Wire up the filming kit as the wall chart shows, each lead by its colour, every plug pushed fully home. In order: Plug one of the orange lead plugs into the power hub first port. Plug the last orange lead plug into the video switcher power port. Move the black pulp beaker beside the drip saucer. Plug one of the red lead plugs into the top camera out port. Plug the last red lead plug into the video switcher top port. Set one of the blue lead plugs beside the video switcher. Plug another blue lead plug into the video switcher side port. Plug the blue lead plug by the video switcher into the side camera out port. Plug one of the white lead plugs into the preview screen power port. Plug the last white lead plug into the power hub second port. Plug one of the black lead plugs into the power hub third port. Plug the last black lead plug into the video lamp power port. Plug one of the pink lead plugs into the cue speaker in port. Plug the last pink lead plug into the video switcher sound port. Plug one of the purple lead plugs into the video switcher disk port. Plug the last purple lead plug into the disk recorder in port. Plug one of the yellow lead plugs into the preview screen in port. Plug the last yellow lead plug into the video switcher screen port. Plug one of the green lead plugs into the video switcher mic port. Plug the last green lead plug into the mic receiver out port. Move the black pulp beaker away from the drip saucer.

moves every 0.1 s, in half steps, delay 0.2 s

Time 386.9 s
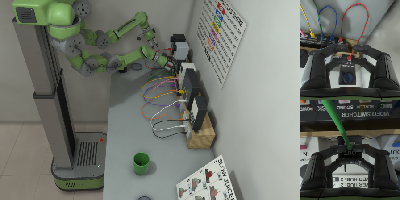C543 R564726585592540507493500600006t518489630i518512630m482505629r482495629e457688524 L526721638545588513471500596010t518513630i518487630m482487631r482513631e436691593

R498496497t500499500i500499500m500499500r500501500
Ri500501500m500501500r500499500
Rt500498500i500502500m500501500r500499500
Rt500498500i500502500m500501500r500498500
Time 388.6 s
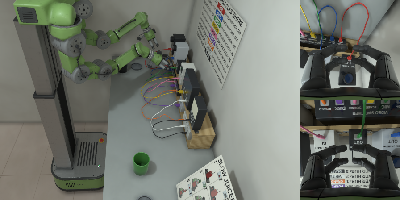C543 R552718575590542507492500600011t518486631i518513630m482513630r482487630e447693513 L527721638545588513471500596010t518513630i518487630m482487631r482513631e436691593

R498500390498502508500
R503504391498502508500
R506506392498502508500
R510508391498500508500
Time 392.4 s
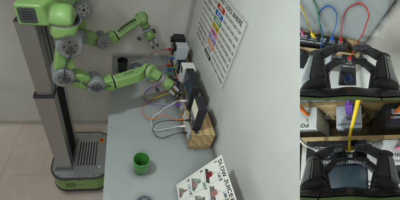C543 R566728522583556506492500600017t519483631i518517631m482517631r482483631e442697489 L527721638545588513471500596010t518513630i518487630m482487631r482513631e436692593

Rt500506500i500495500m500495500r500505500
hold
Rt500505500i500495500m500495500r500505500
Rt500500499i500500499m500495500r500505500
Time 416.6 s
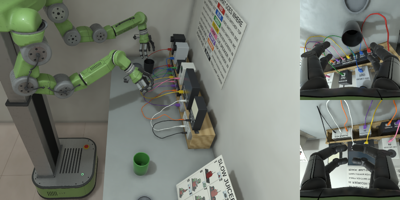C543 R518709502576564490513500599010t519487630i518513631m482513631r482487630e406691471 L515729620529595486543500590099t519558646i518443647m482443647r482558646e431680589

L506562498498500494500
L506558498
L503548498
L503536498
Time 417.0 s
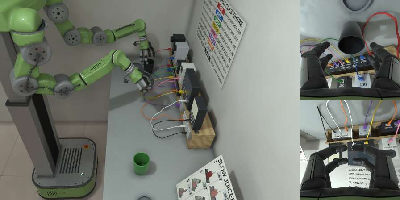C543 R518709502576564490513500599010t519487630i518513631m482513631r482487630e406691471 L517740620532593484544500590099t519558646i518443647m482443647r482558646e431684589

L501526497
L498514497
L499504498
hold
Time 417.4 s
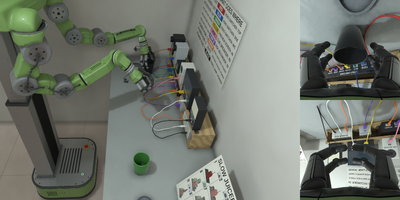C543 R518709502576564490513500599010t519487630i518513631m482513631r482487630e406691471 L518749620533593484544500590099t519558646i518443647m482443647r482558646e431686590

hold
hold
L498496497499500498500t500493500i500505500m500504500r500494500
Lt500487500i500510500m500510500r500488500
Li500511500m500511500r500488500
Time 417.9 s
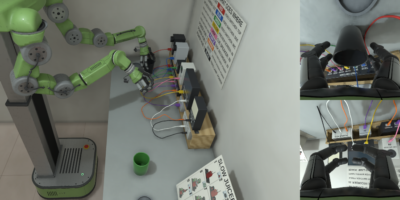C543 R518709502576564490513500599010t519487630i518513631m482513631r482487630e406691471 L518750620533593484543500590099t519558646i518443647m482443647r482558646e431687590

L497498499t500493500i500511497m500511498r500488495
Lt500497499i500511491m500511491r500488489
Lt500497497i500511488m500511488r500494493
Lt500495493i500500501m500503495r500500501
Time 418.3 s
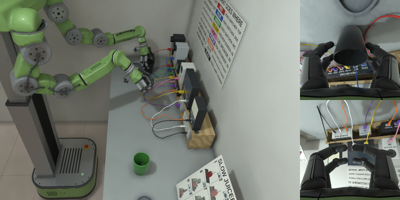C543 R518709502576564490513500599010t519487630i518513631m482513631r482487630e406691471 L518750620534593484543500590075t519545646i518454646m482454647r482545645e431687590

Lt500503502i500504503m500502503r500493501
Lt500499503i500510502m500507504r500486499
L498496497t500494504i500517498m500514501r500484497
Lt500492500i500516497m500515498r500484496
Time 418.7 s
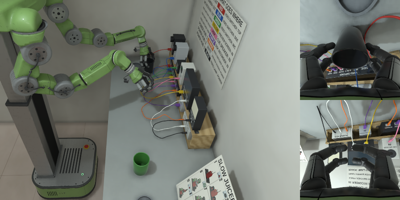C543 R518709502576564490513500599010t519487630i518513631m482513631r482487630e406691471 L518750620534593484543500590070t519544643i518457642m482459640r482541641e431687590

Lm500513498
hold
Lr500484497
hold
L497498499501500502500
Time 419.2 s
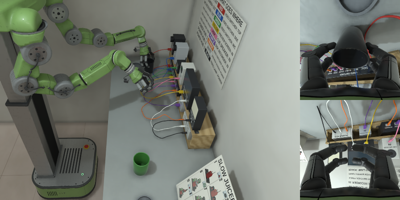C543 R518709502576564490513500599010t519487630i518513631m482513631r482487630e406691471 L518750620534593484543500590068t519544646i518460642m482462642r482540640e431687590

L493498505501500504500
L488498511500500507500
L482498517498500511500
L481500515499500513500
L486498512500500510500
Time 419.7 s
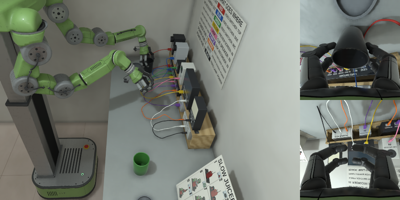C543 R518709502576564490513500599010t519487630i518513631m482513631r482487630e406691471 L517750621530594484543502590068t519544646i518460642m482462642r482540640e432686591

L495500506499500506500
L501498502499500503500
L509496499
L516498499
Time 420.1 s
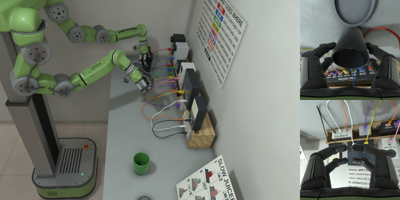C543 R518709502576564490513500599010t519487630i518513631m482513631r482487630e406691471 L515751624524595482543506590068t519544646i518460642m482462642r482540640e434683593

L522496500
L524496500
L524496500
L522496500
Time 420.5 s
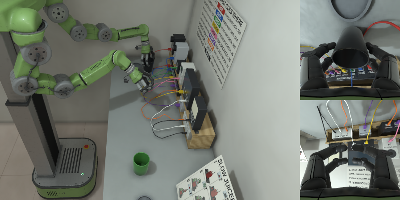C543 R518709502576564490513500599010t519487630i518513631m482513631r482487630e406691471 L520751625524596482543506590068t519544646i518460642m482462642r482540640e440678595

L523496501
L524496500
L524494500
L522496500
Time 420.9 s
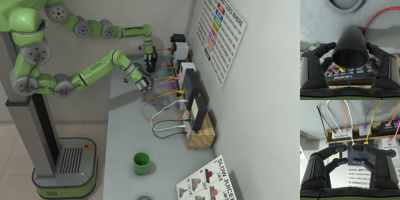C543 R518709502576564490513500599010t519487630i518513631m482513631r482487630e406691471 L524751625523596482543506590068t519544646i518460642m482462642r482540640e444674597

L516496499
L508494497e510490500
Le499512496
hold
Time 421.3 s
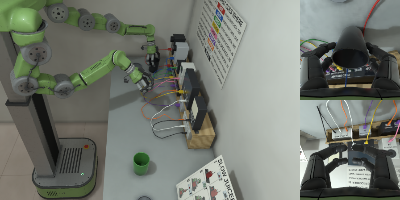C543 R518709502576564490513500599010t519487630i518513631m482513631r482487630e406691471 L529751626524596482543506590068t519544646i518460642m482462642r482540640e450665600

hold
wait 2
Lt500496500i500508499m500506499r500492499
Lt500501500i500501500m500501500r500499500
Li500499501m500499501r500501501
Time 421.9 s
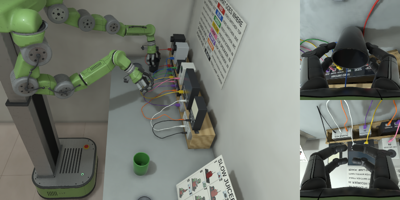C543 R518709502576564490513500599010t519487630i518513631m482513631r482487630e406692471 L529751625524596483543506590068t519544646i518460642m482462642r482540641e450667599

Lt500501500i500498503m500499503r500501503
Lt500502500i500498504m500498504r500501504
Lt500503500i500498503m500498504r500502505
Lt500508500i500492501m500490502r500510503
Lt500512500i500486501m500485501r500514502
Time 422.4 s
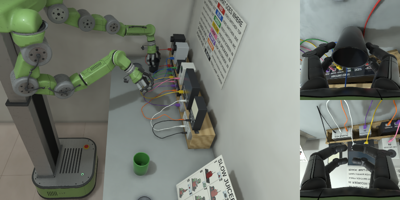C543 R518709502576564490513500599010t519487630i518513631m482513631r482487630e406692471 L529751626524596483543506590073t519546646i518457645m482459645r482543643e450667599

Lt500509500m500486500
hold
hold
hold
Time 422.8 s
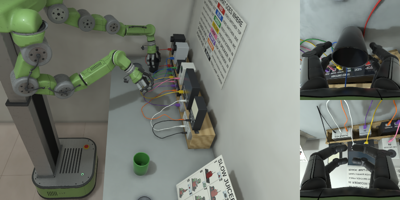C543 R518709502576564490513500599010t519487630i518513631m482513631r482487630e406692471 L529751626524596483543506590097t519558646i518445647m482446647r482556647e450667599

Lt499500500
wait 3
L495488496
L493478497
L487462495
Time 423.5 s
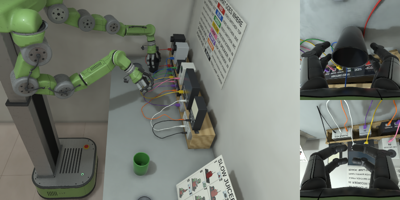C543 R518709502576564490513500599010t519487630i518513631m482513631r482487630e406692471 L529751626524596483543506590099t518558646i518443647m482443647r482557647e450667599

L480446492502500499500
L472436488501500497500
L468432485499500496500
L467432484501500494500
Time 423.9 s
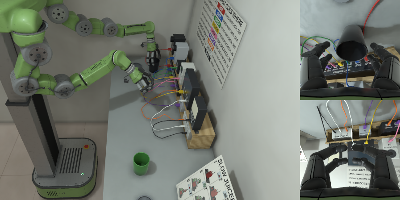C543 R518709502576564490513500599010t519487630i518513631m482513631r482487630e406692471 L528744625524596483543505590100t518558646i518443647m482443647r482557647e446672597

L468436485501500494500
L471446486501500494500
L478456489501500494500
L484470491499502496500
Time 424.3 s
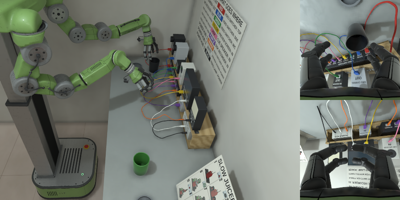C543 R518709502576564490513500599010t519487630i518513631m482513631r482487630e406692471 L522730623529595485543502590100t518558646i518443647m482443647r482557647e437678593

L488482493
L494492495
hold
hold
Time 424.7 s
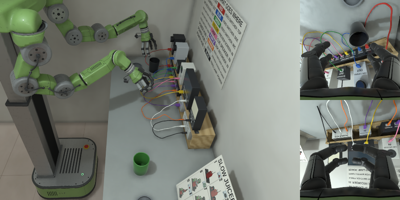C543 R518709502576564490513500599010t519487630i518513631m482513631r482487630e406692471 L518723621532594485543500590100t518558646i518443647m482443647r482557647e433679591

hold
R502496503500496500500t500494500i500506500m500506500r500495500 L501494487499496498500t500494500i500504500m500505500r500495500
R508494509501492502500t500488501i500511500m500512500r500489500 L505490472498492494500t500488500i500510500m500511500r500490500
R519490521501486502500t500484500i500516500m500516500r500484500 L513484448496488491500t500488500i500510500m500512500r500489500
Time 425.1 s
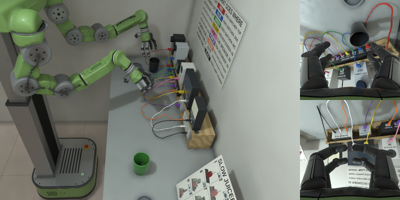C543 R518709502576564490513500599010t519487630i518513631m482513631r482487630e406692471 L518723621532594485543500590100t518558646i518443647m482443647r482557647e433679591

R529484531501478504500t500484503i500518504m500518504r500482504 L518478427495484489500t500492500i500511498m500512496r500489497
R535482541499472506500t500487507i500516508m500515508r500484508 L525474413494478485500t500496500i500511493m500510492r500489492
R540478545499468506500r500490507 L528474403495476482500t500497498i500505497m500506494r500495496
R542478547502466506500 L527472402495476482500t500495494i500504494m500503496r500497495
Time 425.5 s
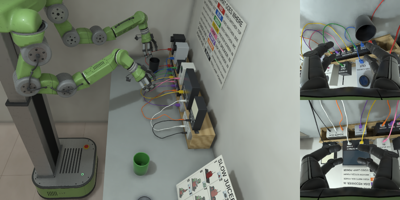C543 R522708507575566498503500600041t519471632i518528632m482528632r482472631e410690473 L521720611538591486535500594076t518546646i518453647m482455646r482546646e431681585

R541478549502466506500 L524472408495478482500t500497497i500504499m500503499r500496499
R540480548499468506500 L521476420497482485500t500490501i500519492m500516495r500482493
R535480544498470504500 L516482438497486488500t500498496i500500498m500499499r500500498
R528484537499474503500t500499500 L510488457497490492500t500493498i500506499m500507499r500494499
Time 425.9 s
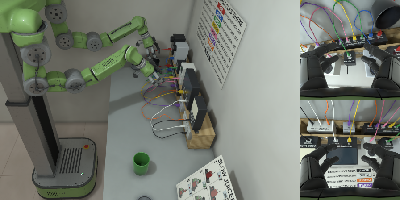C543 R532704518571569515480500598059t519463638i518539639m482538639r482462638e421685477 L528714592552585491518500598062t518541642i518462640m482463639r482538640e426687575

R522486529499480503500 L505492475498494494500t500503497i500491501m500492502r500509502
R515490519499486503500 L500496486t500502498m500494501
R507494510501492502500 Lt500503498
R501498504 L499496498
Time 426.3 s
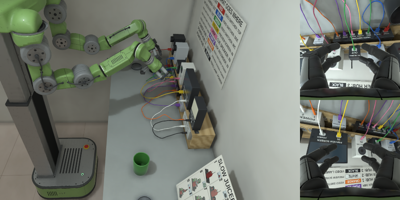C543 R538700526565571526462500593060t519462638i518539639m482538639r482462638e430680480 L531712582558581494510500600050t518535641i518468638m482469638r482532638e424688570

hold
hold
hold
hold
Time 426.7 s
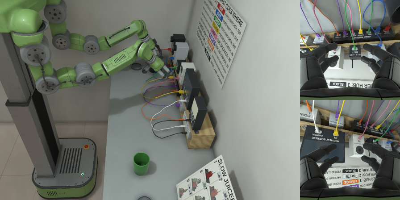C543 R540700528563572529459500591060t519462638i518539639m482538639r482462638e432679481 L531711581558581494510500600059t518538639i518463638m482462639r482538639e424688570

R490498492500502500500 L488496501500496500500
R478498486498506501500 L475494502501494502500
R461498475499510503500 L455490504501490502500
R445498465499516503500 L435484508501486502500
R431500455498520504500 L423482511499484503500
